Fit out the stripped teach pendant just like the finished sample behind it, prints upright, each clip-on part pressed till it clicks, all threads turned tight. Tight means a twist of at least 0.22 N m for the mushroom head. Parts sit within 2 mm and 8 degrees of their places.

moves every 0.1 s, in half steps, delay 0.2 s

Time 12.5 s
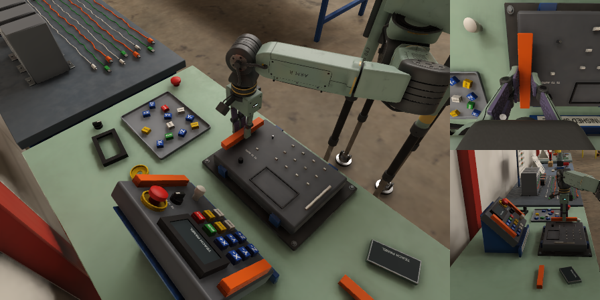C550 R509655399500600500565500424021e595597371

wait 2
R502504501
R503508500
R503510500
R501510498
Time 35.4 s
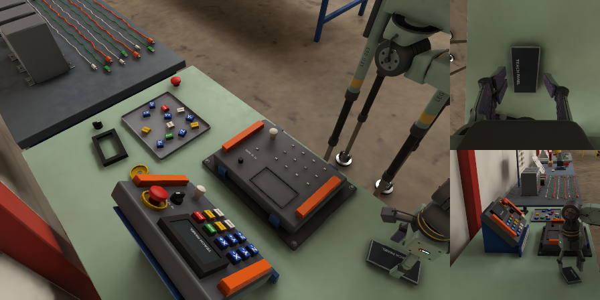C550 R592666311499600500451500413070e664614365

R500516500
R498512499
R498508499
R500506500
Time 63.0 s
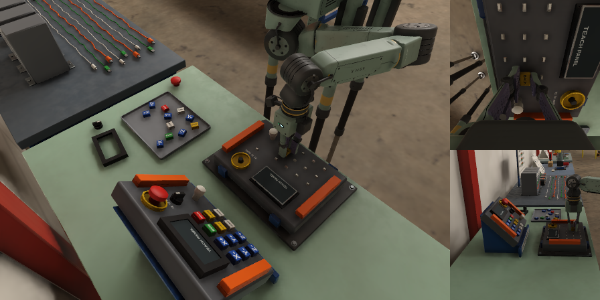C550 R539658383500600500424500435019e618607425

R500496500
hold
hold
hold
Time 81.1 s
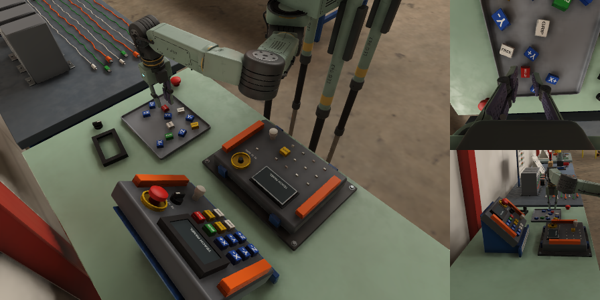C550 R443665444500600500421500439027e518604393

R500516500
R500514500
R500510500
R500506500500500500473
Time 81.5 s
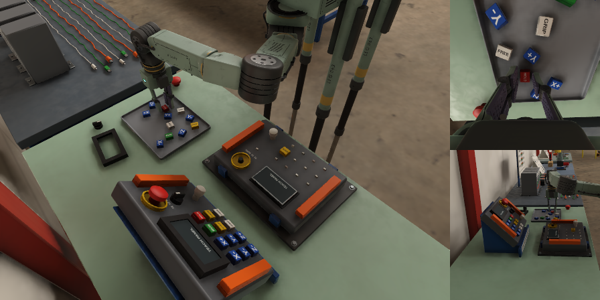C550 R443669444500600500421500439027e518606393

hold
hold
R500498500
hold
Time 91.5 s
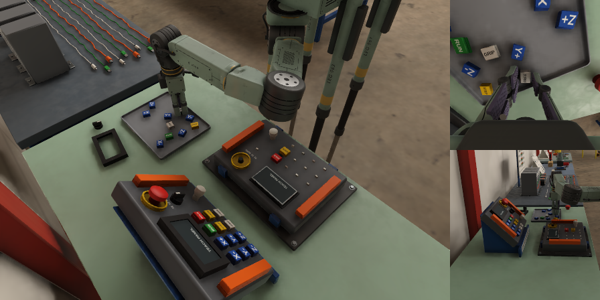C550 R457670441500600500473500596026e530615388

hold
hold
R500500500498500499473
R501500498
R501500498500500500500
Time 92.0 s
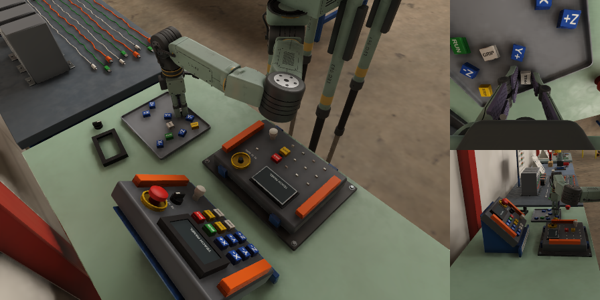C550 R457671441500600500473500596026e530616387

hold
hold
hold
hold
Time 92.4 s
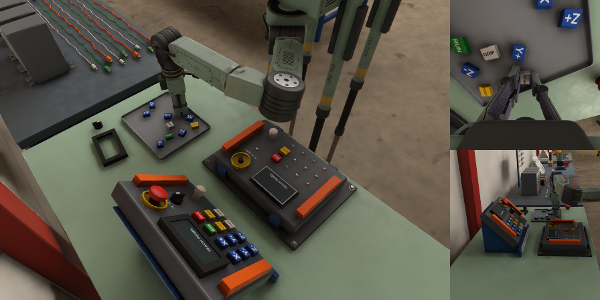C550 R457671440500600500473500596019e530616387

hold
R500480500
R500458500
R504434498500494500500
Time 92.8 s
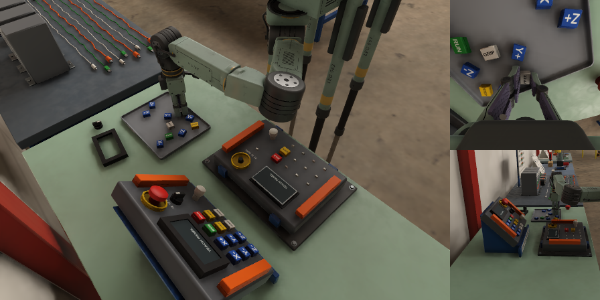C550 R457671440500600500473500596019e530616387

R509418495500484500500
R524414486500460500500
R537422478500436500500
R548450471501420498500
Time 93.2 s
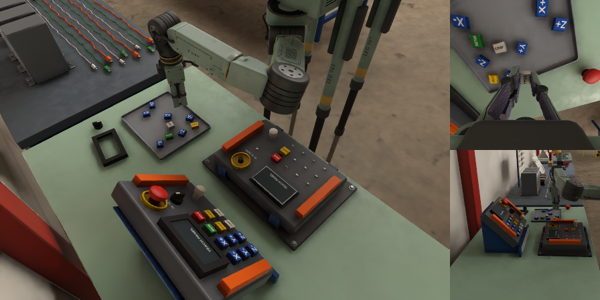C550 R458660440500600500470500595019e532609389

R554474466501408498500
R557492466500402500500
R559498467500400500500e591460523
R556500467501404498500e580482517
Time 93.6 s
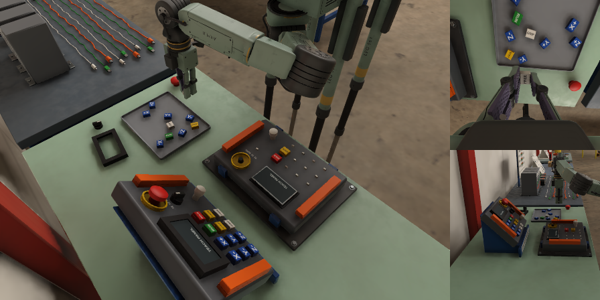C550 R468646434500600500422500563019e546599390

R558500464501402498500e576500513
R557500466500402500500e578492520
R556500467500404500500e573496524
R557500466500402500500e573506524
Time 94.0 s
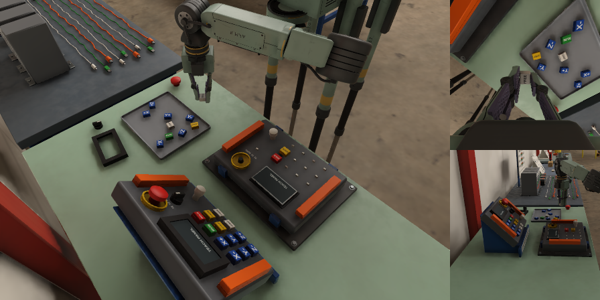C550 R479645428500600500400500501019e565595394

R558500464501400498500e574496532
R559500467501402498500e566506529
R557500469498402499500e565504533
R554500466498404499500
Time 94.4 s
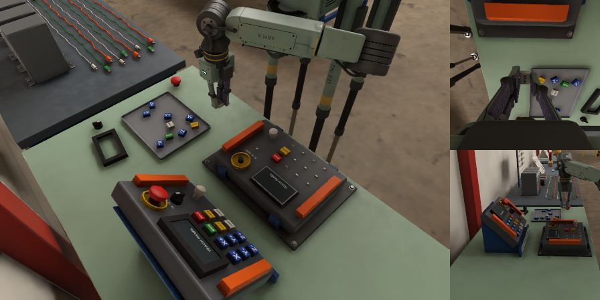C550 R493645419499600500432500427019e581594400

R556500467501404498500e561492545
R556500467500404500500e558506540
R558500464498400499500e556494549
R557500466498404499500e549504541
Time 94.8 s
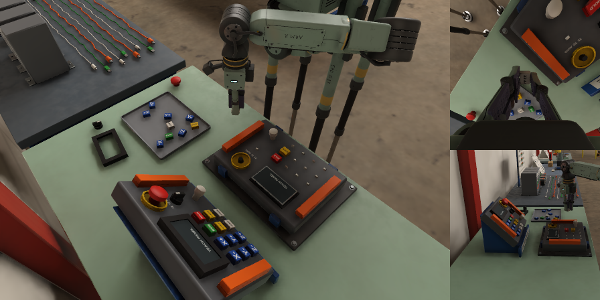C550 R506645412500600500498500400019e596594409

R556500467500404500500e546508541
R556500467500404500500
R556500467501404498500e538498545
R557500466498402499500e534502541
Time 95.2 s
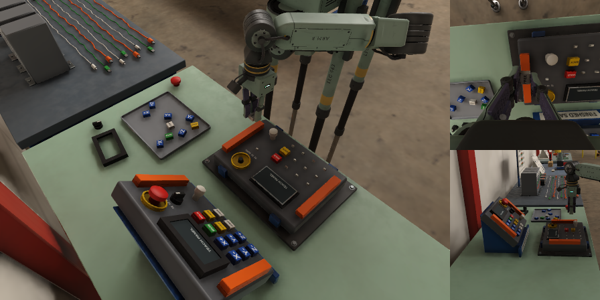C550 R519645405499600500567500426019e607595418

R557500466498400499500e532508537
R556500467500402500500e529506538
R556500467500404500500e525500540
R552500469501414498500e519506528
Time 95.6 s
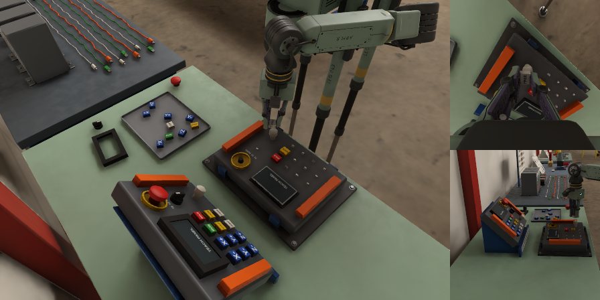C550 R531645397500600500599500490019e615595428

R542500475498428499500e514508521
R529500482498448499500
R519502489500468500500
R509518495500484500500
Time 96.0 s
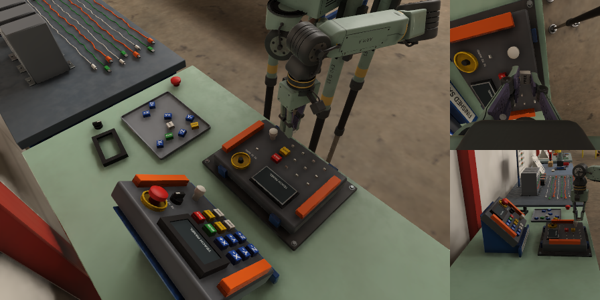C550 R542645391499600500585500552019e620597435

R501536498500494500500
R500544500
R500542500
R500530500
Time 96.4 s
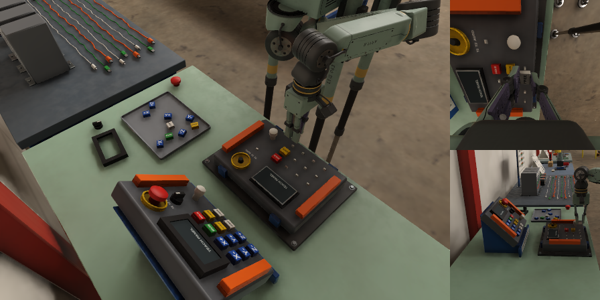C550 R545649389500600500576500565019e621597437

R500514500
hold
hold
R500500500
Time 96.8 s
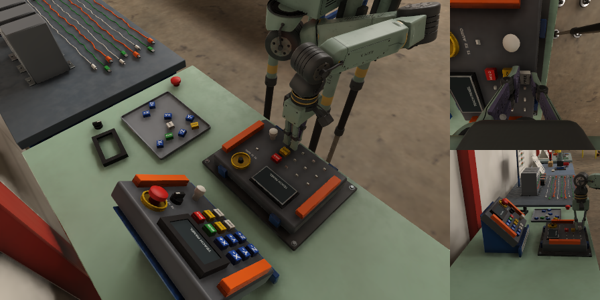C550 R545656389500600500576500565019e622600436

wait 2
R499504502
R499510502
R497512500
R498512499
R500512500
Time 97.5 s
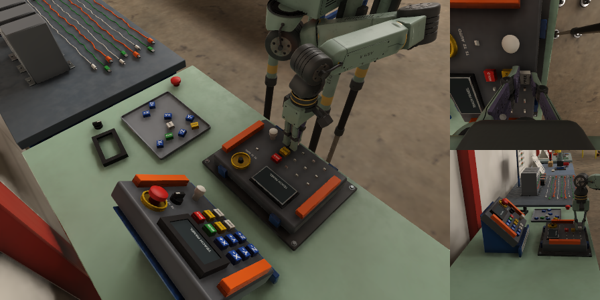C550 R545657390500600500576500565019e622600436

R500514500
R500514500500500500500
R500518500
R500518500
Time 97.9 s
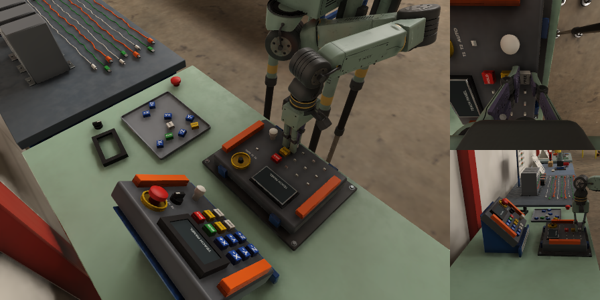C550 R544659389500600500576500565019e622601436

hold
hold
R500508500
R499500502
R499498502
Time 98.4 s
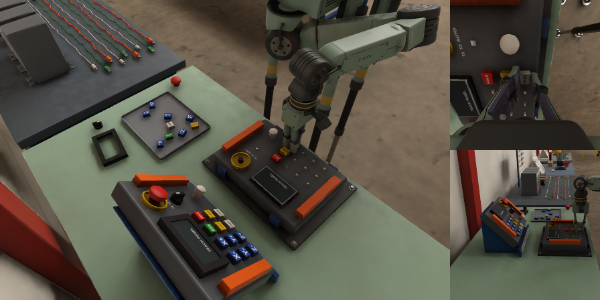C550 R544659389500600499576500565019e622601436

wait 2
R500500500
R500502500500500500510
R500502500500500500504
R500502500
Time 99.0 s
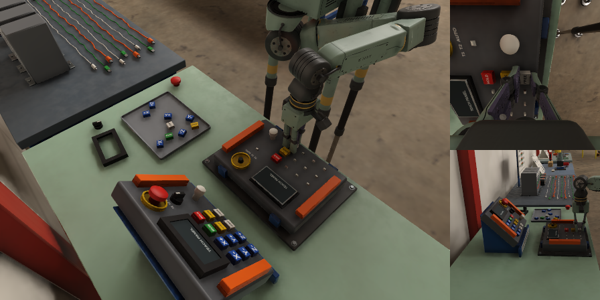C550 R544659389500600500576500565019e622601436

hold
hold
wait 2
R500480500
R499460502
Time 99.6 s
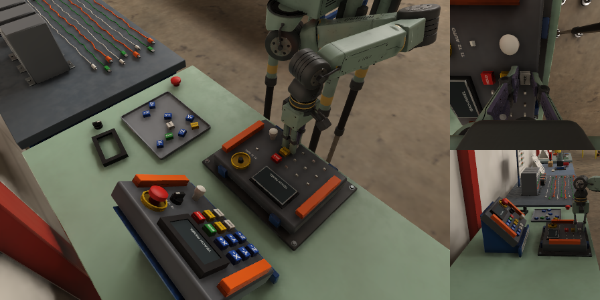C550 R544660390500600500576500565023e622601436

R495444506500502500500
R485440513500504500525
R464458533500508500500
R443482554500514500500e483506464
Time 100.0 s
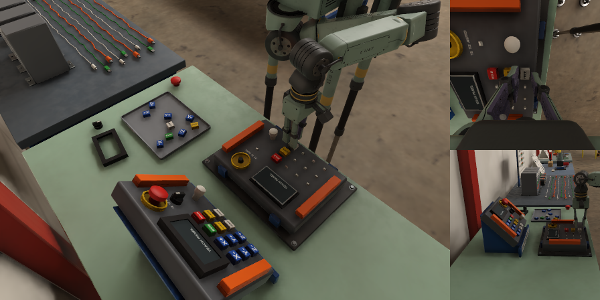C550 R544652390500600499576501565023e621597437

R426496569501518498500e474516442
R416500579503520500500e458496440
R413502582502520501500e449478445
R412502586502520501500e435494427
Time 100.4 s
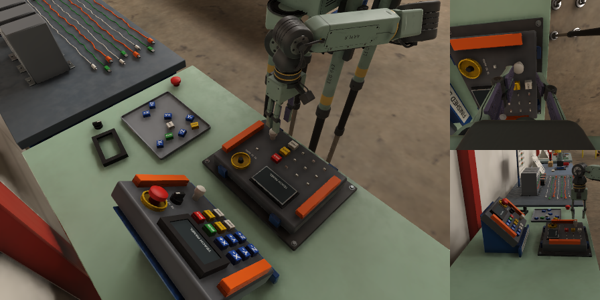C550 R535646399500600499581501559042e617596430

R415502583502520501500e420498420
R413502582502522501500e404502412
R412500584502522501500e385502413
R409500584502520501500e369498421
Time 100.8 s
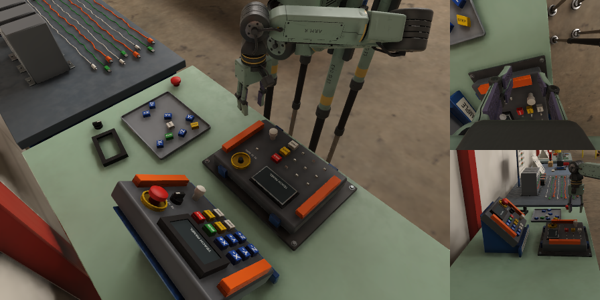C550 R514646419501600499590500544048e603593415

R412502584502520501500e356506428
R411502585502522501500e348500445
R410502582502522501500e340504461
R410500582502520501500e342498481
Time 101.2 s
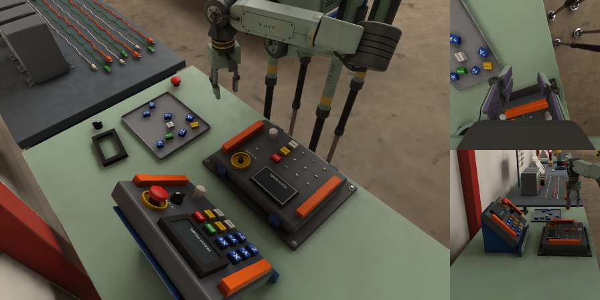C550 R495646437501600499596499529048e575593398

R413500582502520501500e349498499
R412500584500520503500e346510509
R411500585500522503500e353504525
R412502584502522501500e368498539
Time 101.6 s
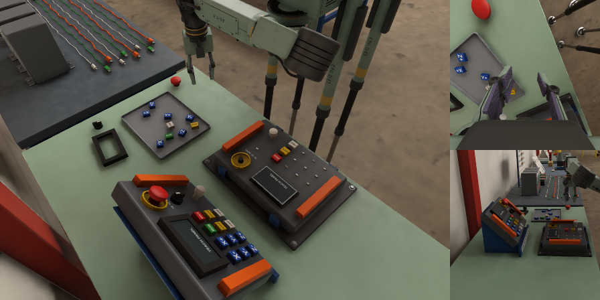C550 R476646455501600499599499513048e540592393

R421506575502518501500e379520538
R431516563500514503500e397532534
R451538543500510503500
R469556527500508503500
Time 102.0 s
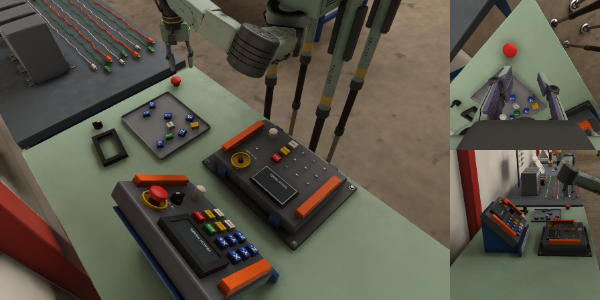C550 R457647473501600499600499498048e510593401

R483556512
R493548502
R500530500502500501500
R500514500
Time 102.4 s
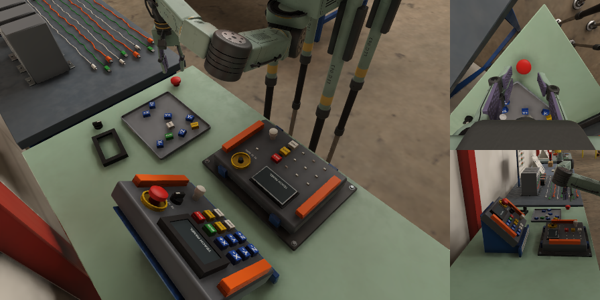C550 R450657479501600499600499492048e499599405

hold
hold
hold
R500510500
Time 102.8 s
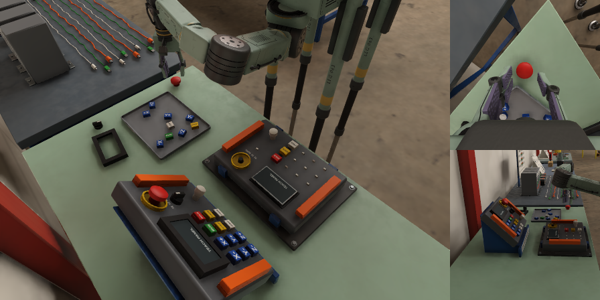C550 R450661479500600500600500492048e499600404

R499520502
R498528503
R499530502
R500526500
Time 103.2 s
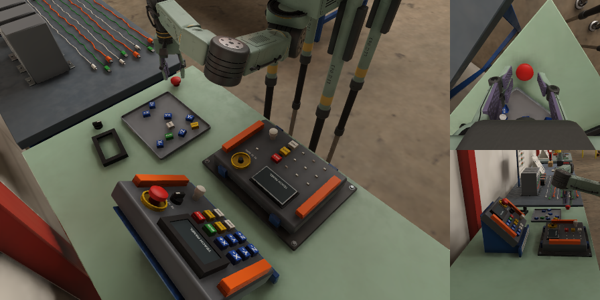C550 R449664480500600500600500492048e499601404

R500518500e498512496
R500510500e498512496
R501506498500500500460
R500502500499500502460
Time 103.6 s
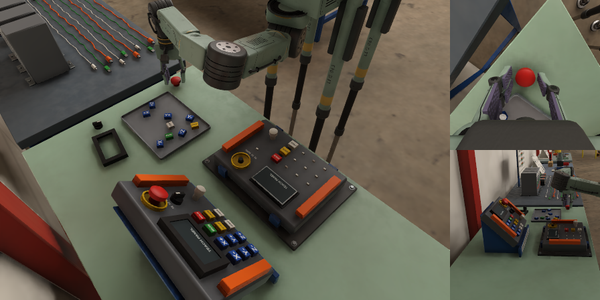C550 R449669480500600500600500492048e497604404

R500498500500500500460
R500498500500500500460
R498500499500500500463
R500500500
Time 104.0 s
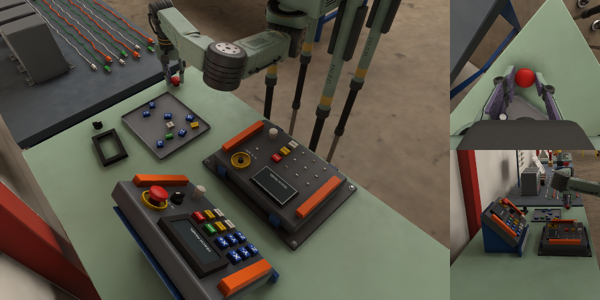C550 R449669480500600500600500492036e497604404

hold
hold
hold
R503480492500496500500
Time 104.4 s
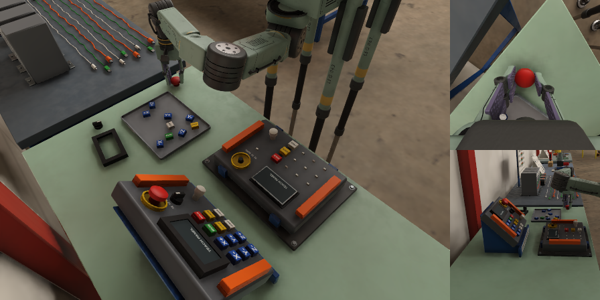C550 R449669480500600500600500492035e497604404

R509458482500492500500
R524434456500484500500
R539422431500476500500
R550432410500468500500e607480457
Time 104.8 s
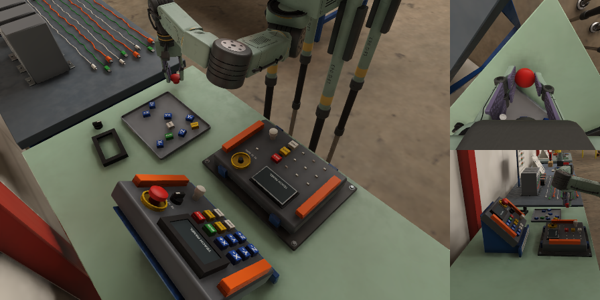C550 R450664478500600500600500495035e500602403

R558454400500464497500e616494459
R558476396500462497500e621504465
R559492392500460497500e626510472
R560500394500460497500e623518479
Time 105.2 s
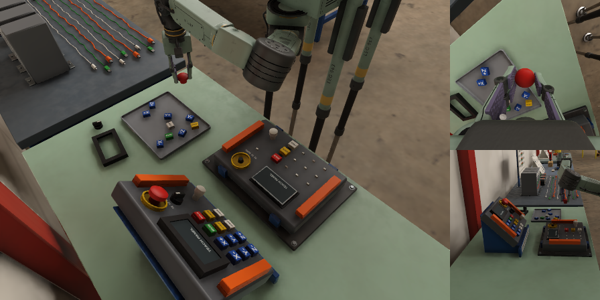C550 R462650457499600500598501521035e522598394

R558500396498462499500e618520488
R558500393498462499500
R558502393500462500500e617500515
R559502392500460500500e616482530
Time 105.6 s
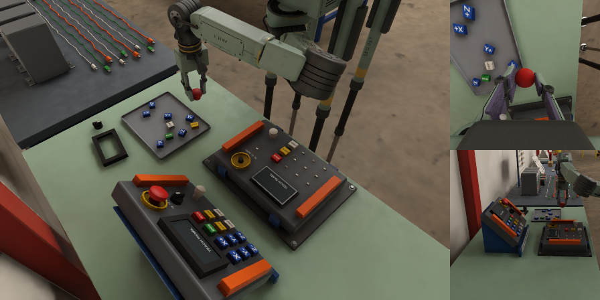C550 R475649434499600500588501548035e550601390

R558500396498462499500e598490531
R558500396498462499500e583506527
R561500393498460499500e572512525
R559500392498460499500
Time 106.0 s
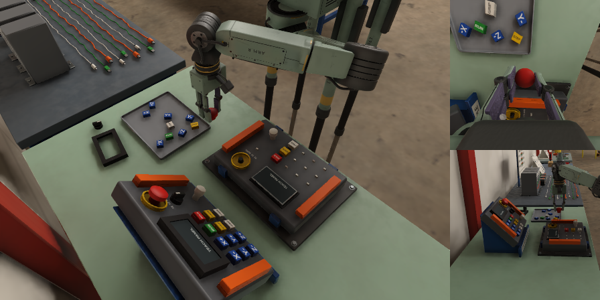C550 R488649411499600500570500571035e574601394

R557500397498462499500
R552500404498466499500
R544500420500472500500
R531500443500480500500
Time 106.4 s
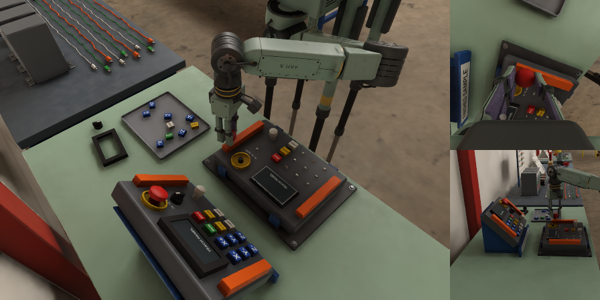C550 R501649388500600500546500589035e588603400

R518500464498486499500
R506504482
R502506494
R500508500
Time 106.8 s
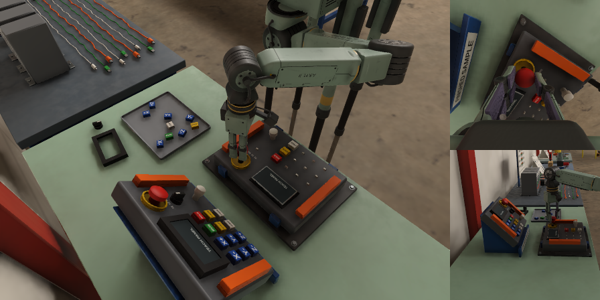C550 R507649377500600501534500594035e592604402

R500508500
R500506500
hold
hold
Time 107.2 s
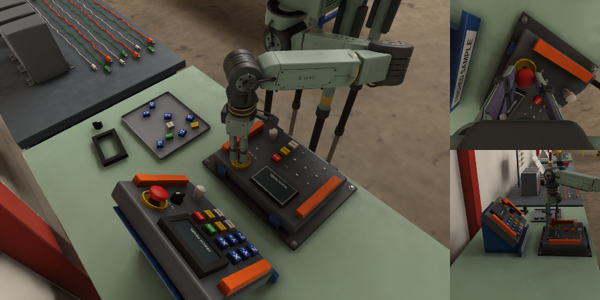C550 R507651377500600500534500594035e592604402

hold
R497504500500498500500
R496508502
R496510502e501512496
R499510502
R500510500
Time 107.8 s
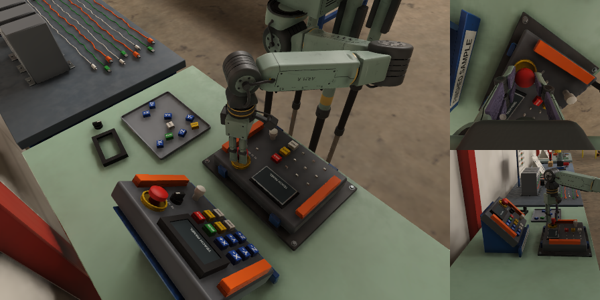C550 R507652377500600500533500594035e592604402

R500510500
R500508500
R500506500500504500500
R499504502500524500500
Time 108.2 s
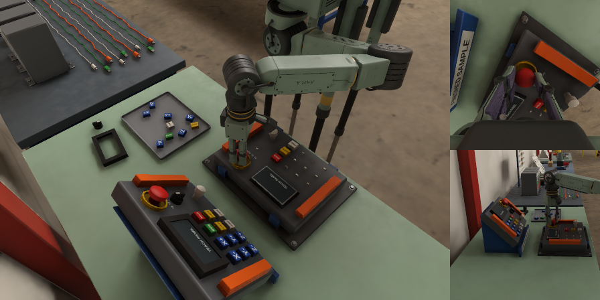C550 R506654377500600500533500594035e592606401

R499504502500548500500
R499504502500578500500e500510497
R500504500500602500500e502500501
R500504500500612500500
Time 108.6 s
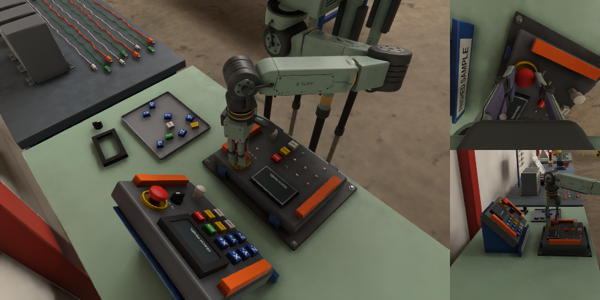C550 R506655377500600500549500587035e592608401

R500504500500612500500e502498501
R500504500500614500500
R500504500500614500500e498514496
R500504500500614500500e500496503
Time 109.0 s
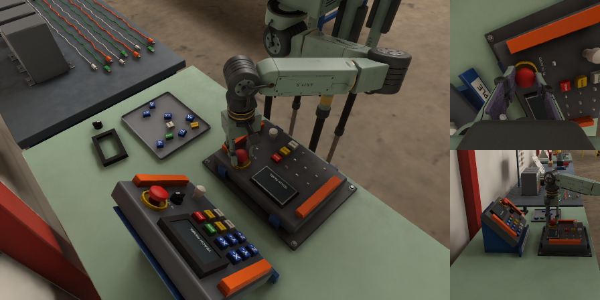C550 R507655377500600500597500526035e592608401

R500504500500614500500
R500504500500614500500e500500500
R500504500500614500500e500490503
R500504500500614500500
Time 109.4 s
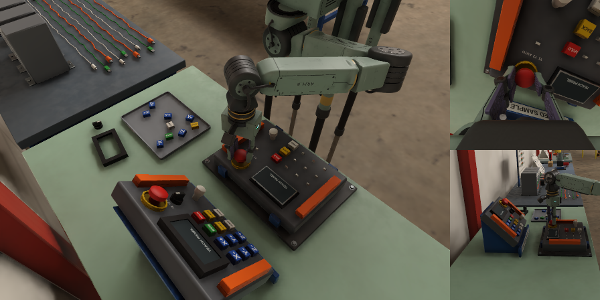C550 R507655377500600499584500445035e593609401

R498504499498616499500e497504498
R498504499498614499500e500500500
R498504499498612499500
R498504499498612499500e500500500
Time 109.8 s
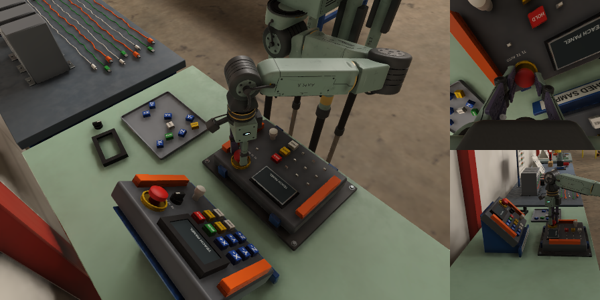C550 R507655377499600500524500403035e593609401

R497504500500612500500e499492502
R497504500500614500500
R497504500499614502500e502498501
R499504502499614502500
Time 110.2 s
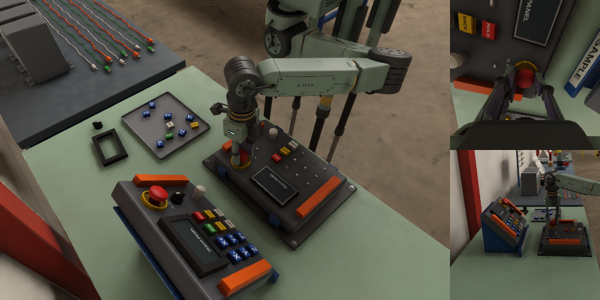C550 R507655377500600500435500424035e593609401

R499504502500612500500e500510497
R497504500500612500500e499494502
R499504502500614500500
R499504502500612500500
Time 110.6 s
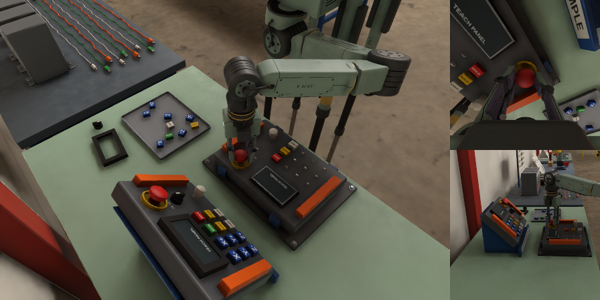C550 R506655377500600500400500498035e592610400

R499504502500610500500
R499504502500590500500
R499504502500562500500
R499504502500534500500
